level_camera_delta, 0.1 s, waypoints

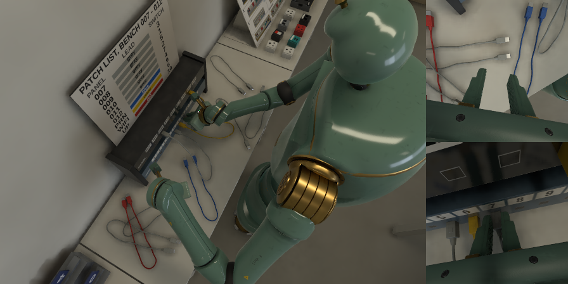R -120 916 521, -63 70 33, 47 1 88, 14. L -143 823 183, -7 97 23, 96 1 29, 33. Base. Camera 998, -2 91 41, 100 2 0

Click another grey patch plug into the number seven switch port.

R500500500500500499511 L500500500500499500500
